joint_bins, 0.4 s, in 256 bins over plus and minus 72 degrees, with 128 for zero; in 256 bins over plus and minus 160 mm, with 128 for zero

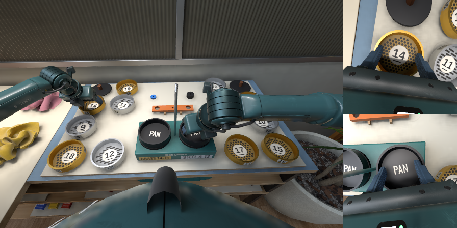R joints 75 40 -86 131 -128 88 79, 401 -94 93, 44 9 -89, 20 -98 0, 65. L joints 64 53 -69 84 -119 64 32, 600 335 40, 45 -1 -90, 0 -100 1, 76. Torso joints 313. Base. Head -2 47. Camera 109 -3 480, 68 -2 -73, -3 -100 0

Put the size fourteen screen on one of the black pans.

129 128 129 128 129 129 128 141 129 128 128 129 128 129 128 187 128 128 128 128 128 128
